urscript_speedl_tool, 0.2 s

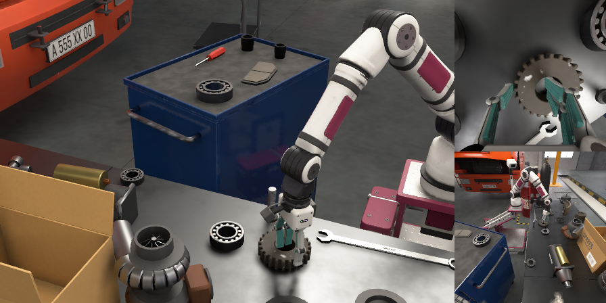R 157 882 1019, -2 100 2, -37 -3 93, 64. Camera 924, 0 51 86, 100 0 0

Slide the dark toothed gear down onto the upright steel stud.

speedl(in_tool([-0.003, -0.006, 0.000, 0.00, 0.01, 0.00]), a=5)
rq_move(205)
